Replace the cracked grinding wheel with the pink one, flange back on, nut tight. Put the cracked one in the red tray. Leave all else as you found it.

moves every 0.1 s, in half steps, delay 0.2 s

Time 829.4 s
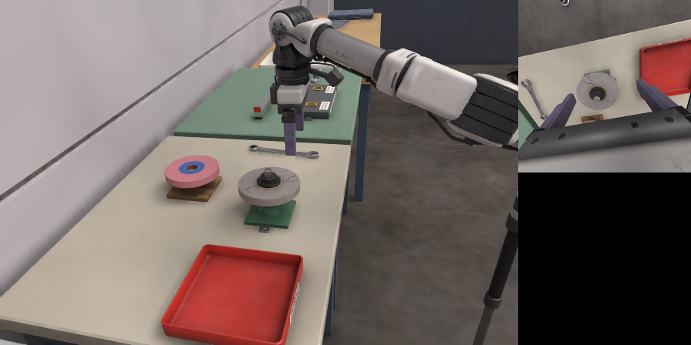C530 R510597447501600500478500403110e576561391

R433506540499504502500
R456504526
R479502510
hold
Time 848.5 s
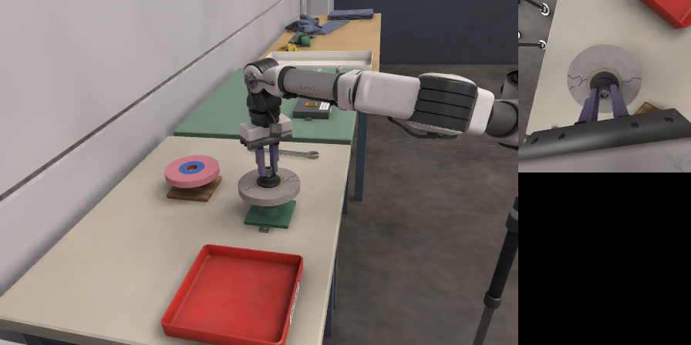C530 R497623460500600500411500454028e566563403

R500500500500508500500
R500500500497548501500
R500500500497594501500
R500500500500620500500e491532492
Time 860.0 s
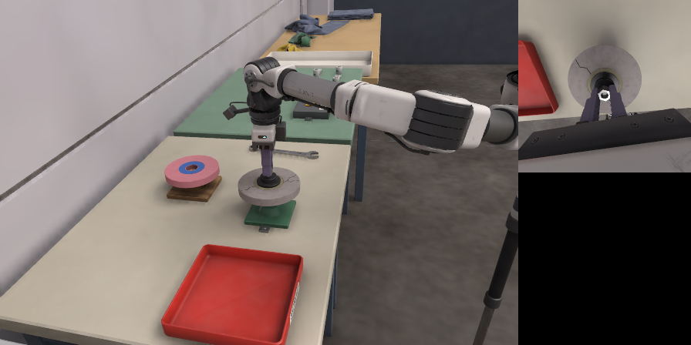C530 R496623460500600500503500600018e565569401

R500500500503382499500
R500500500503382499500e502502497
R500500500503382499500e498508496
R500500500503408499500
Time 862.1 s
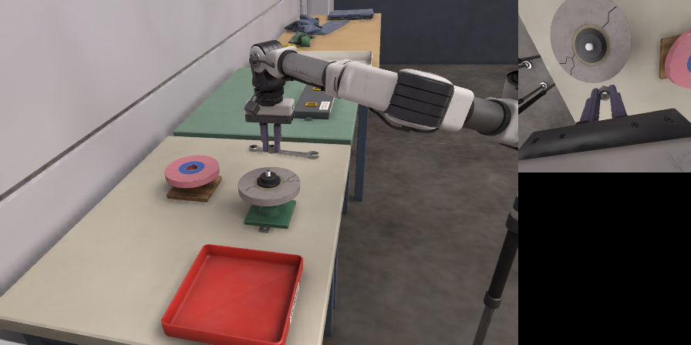C530 R500620481500600499403500526018e560564413

R506600545
R505600532
R503588521
R502570511
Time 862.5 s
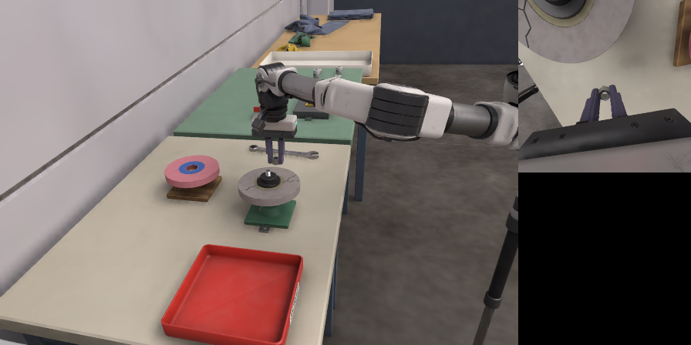C530 R502637494500600499403500526018e554573420

R499544504
R500522500
R498508499
hold
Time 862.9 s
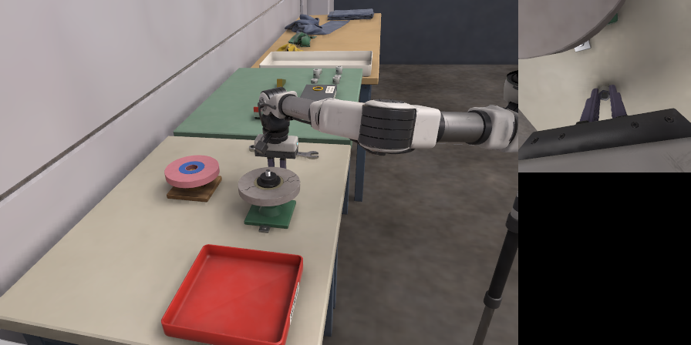C530 R503652497500600499403500526018e552580422

hold
R500502500500500500518
hold
hold
hold
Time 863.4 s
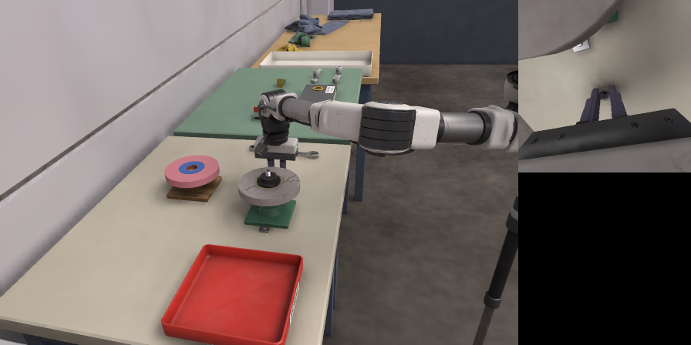C530 R503653497500600500403500526018e552580422

hold
hold
hold
hold
R500486500
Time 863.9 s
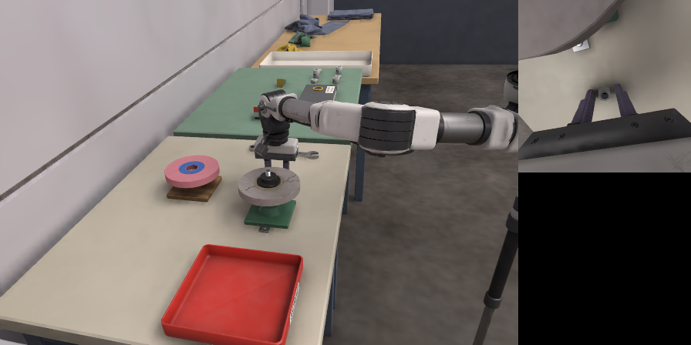C530 R503653497499600500403500526036e551580422

R499468497500504500519
R498438492500512500500
R498416484500518500500
R497400476500526500500
R497400465500530500500
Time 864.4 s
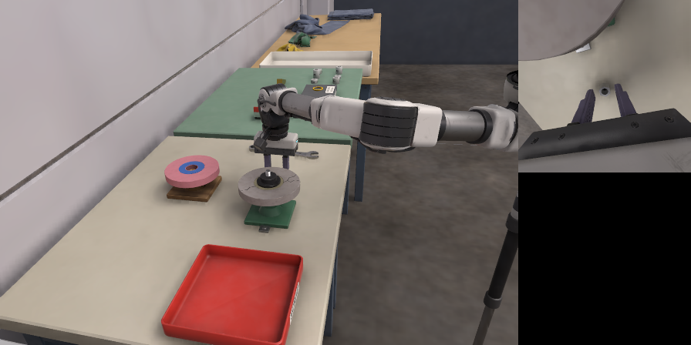C530 R502647497499600500404500529039e552577422

R493406450498534499500
R491414437498536499500
R488430420498540499500
R487448410500544500500
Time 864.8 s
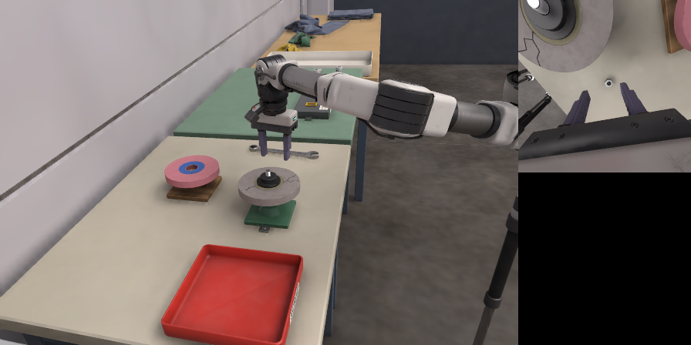C530 R501625488500600500413500550055e558567416

R486474402500550500500
R485496404500554500500
R487522422497554501500
R490540446497546501500
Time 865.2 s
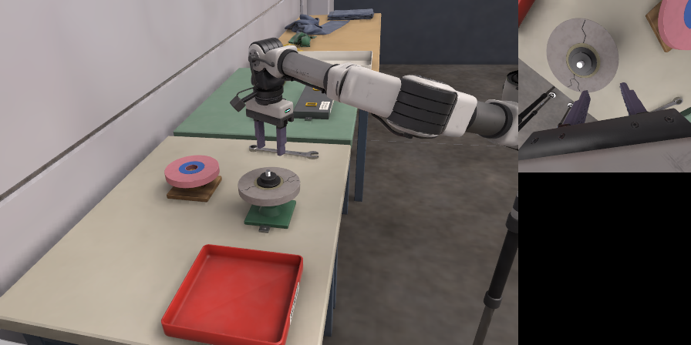C530 R499616473500600500430500572055e562566408

R494550472498530499500
R499550487500514500500
R501538498
R500524500500500500460
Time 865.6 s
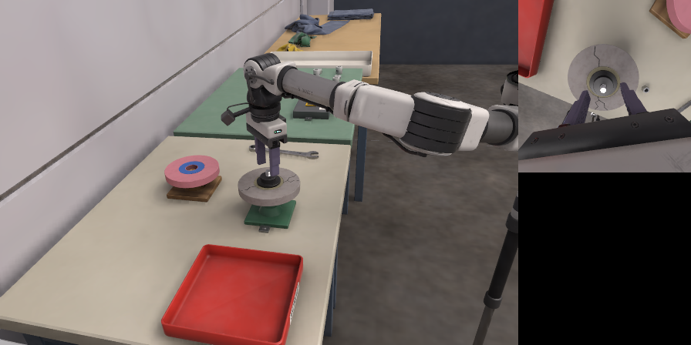C530 R497624460500600500457500590055e564572400

R500512500500500500460
R500504500500500500460
hold
hold
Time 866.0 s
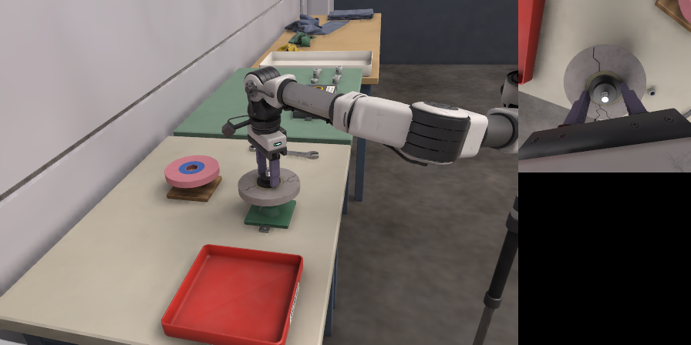C530 R497628460500600500457500591055e564574400

R500500500500500500460
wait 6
R500494500
R500484500
R500468500
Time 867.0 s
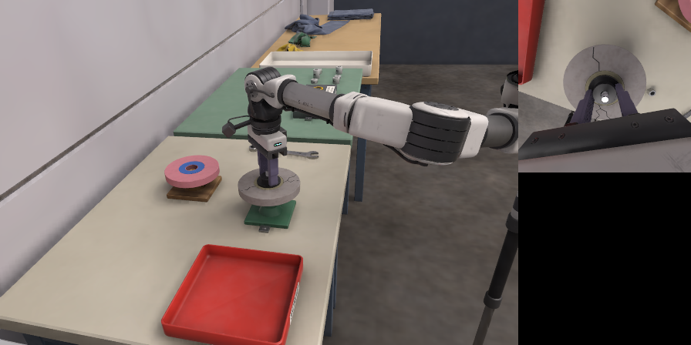C530 R497628460500600500458500591039e564574400

R502456504e501488506
R517446518
R534450539
R559470567
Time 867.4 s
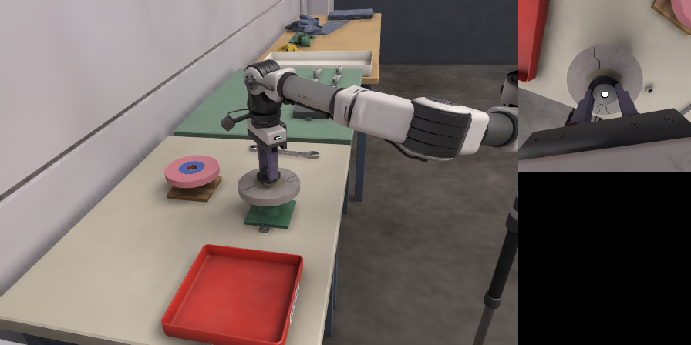C530 R497622460499600500457500590039e564571400

R569500581
R567532580
R563552575
R555572562
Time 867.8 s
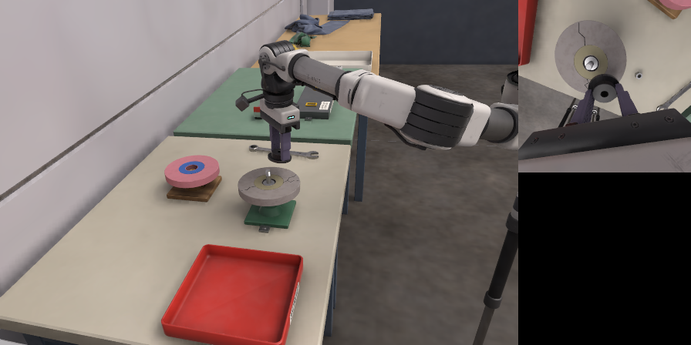C530 R506617471499600500458500591039e564568402

R545588551
R531598537
R523598527
R515588517
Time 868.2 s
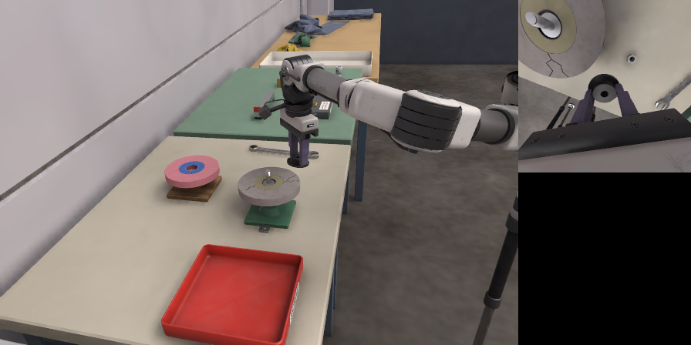C530 R518631484499600499457500591039e561572405

R509570508
R502544504
R502522501
hold
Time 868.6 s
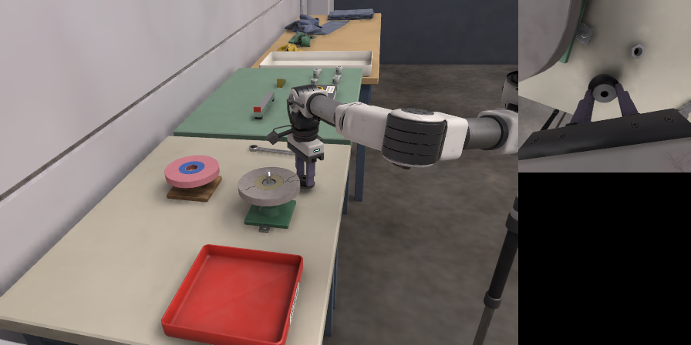C530 R521649488500600500457500591039e558579406

hold
R500506500500500500520
hold
hold
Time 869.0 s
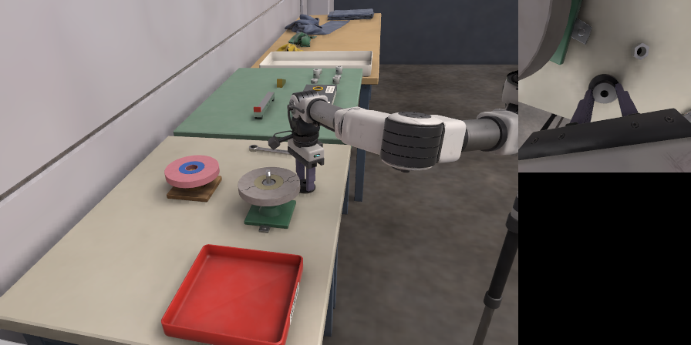C530 R521651488500600499458500591039e558580407

hold
hold
hold
hold
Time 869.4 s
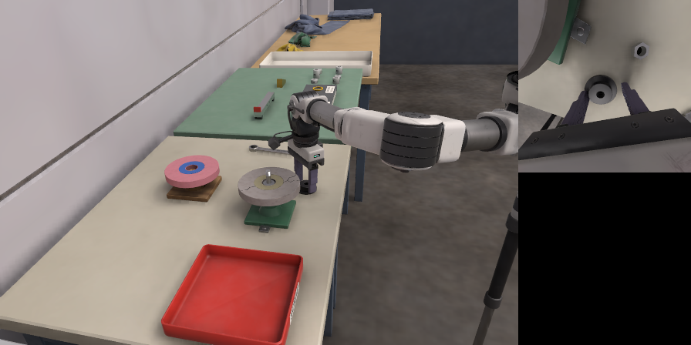C530 R521652489500600499458500591059e558580407

hold
R499490497
R499474497502500501500
R498442492505500503500
R500416486508498506500e525472469
R499400473517498511500
R497398462525498517500
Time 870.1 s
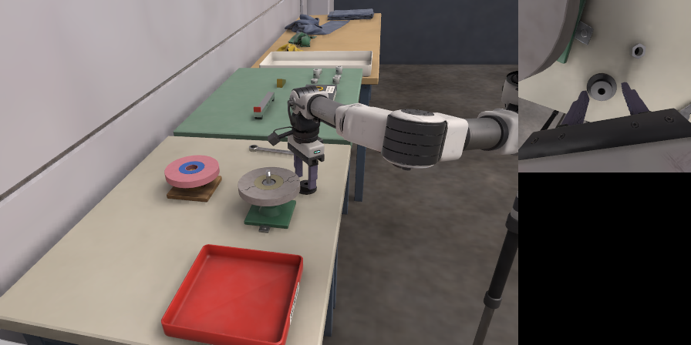C530 R521646488499600501458499591059e559578405

R492406447535496523500
R493416435544496527500
R491430420549494530500
R490442410551494531500
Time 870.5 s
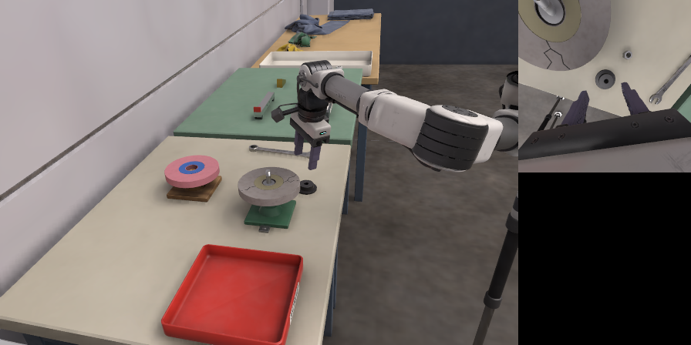C530 R520627481488598517457479588059e570574391

R490460402553496533500
R488476399553496533500e624652429
R486496397556496532500e622672456
R487512400556496532500e616686488
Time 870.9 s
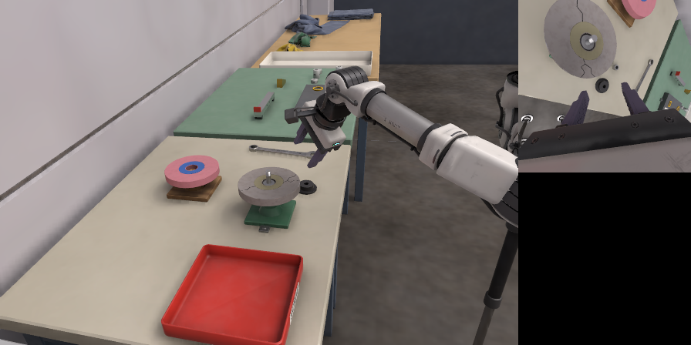C530 R518614464467581549463442572059e594590369

R488530413557496533500
R488552427558498531500
R485566447555498529500
R484572466551498529500
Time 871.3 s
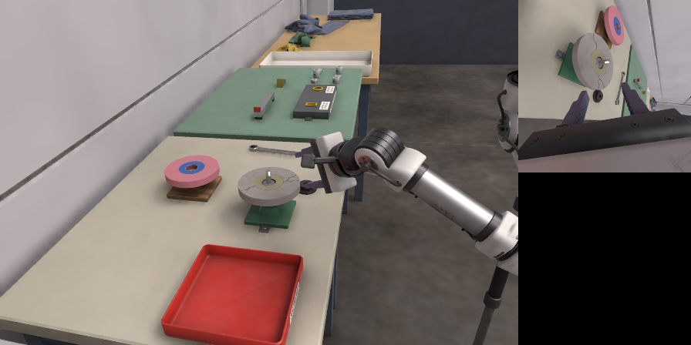C530 R516615444451547573478412542059e618626364

R489560483538498523500
R494542494526500515500
R498520499
R497508501
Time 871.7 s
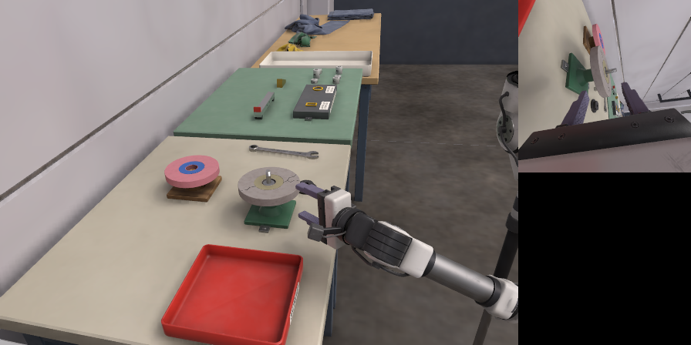C530 R513629436444506583497400506059e629662385

R499500502500500500500
R500500500
hold
Re504488486
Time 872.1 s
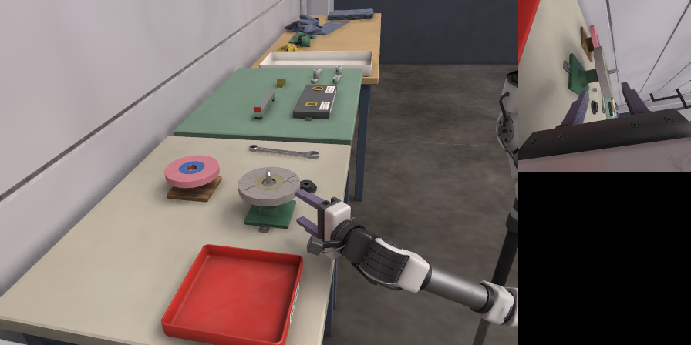C530 R513631436444503583499400502059e629664387

Re513464463
Re518442444
R500500500e518432440
Re513430444
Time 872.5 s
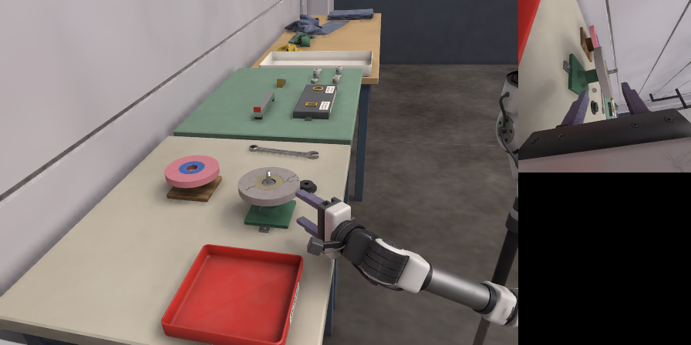C530 R513631436444502583499400502059e630661384

Re510428449
Re506428454
Re502430461
Re502432465
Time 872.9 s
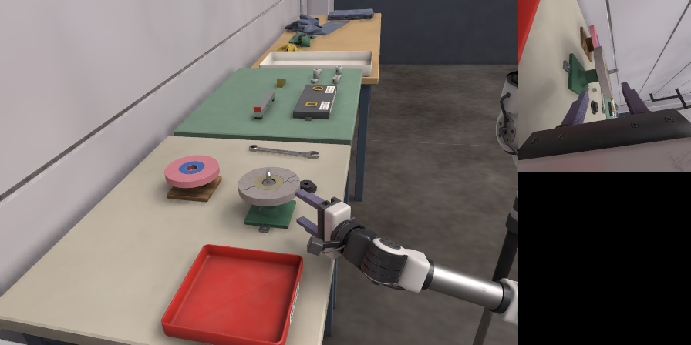C530 R513631436444502583499400502059e633647372

Re498434470
hold
hold
hold
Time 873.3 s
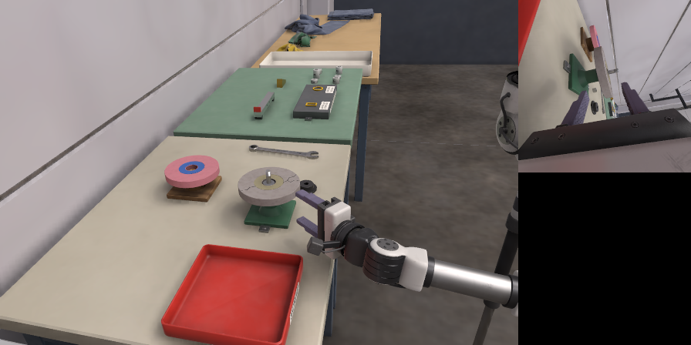C530 R513631436444502583499400502059e633633365

R494500508
R490502519
R480504534
R474506547
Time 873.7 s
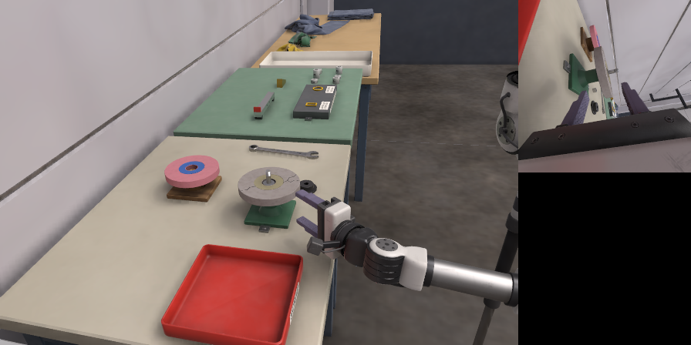C530 R512631437444502583499400502059e633632364

R467504553
R467504553
R469502547
R472500542
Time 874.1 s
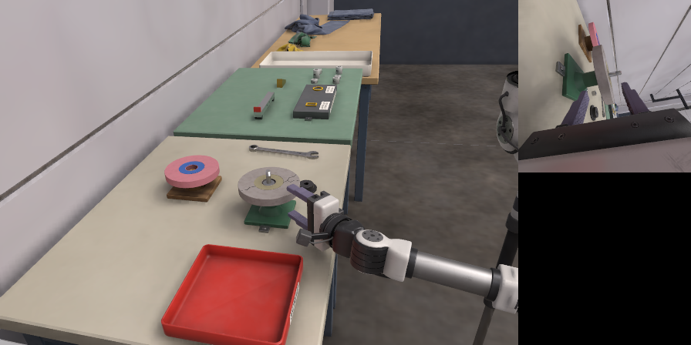C530 R508632445445502583499400502059e625632365

R478498529
R485500519
R494500508
hold
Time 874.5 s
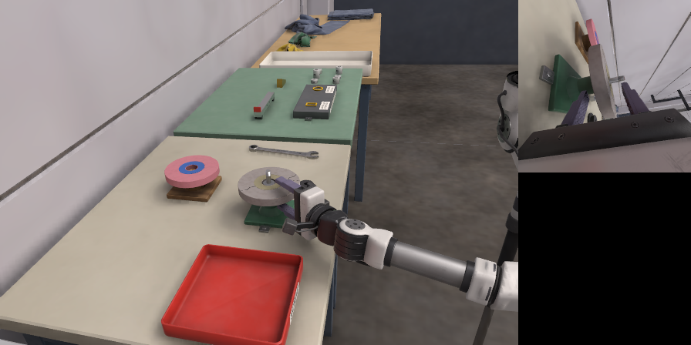C530 R502632454444502583499400502059e617632367

hold
R500500500500500500460
R500500500500500500460
R500500500500500500460
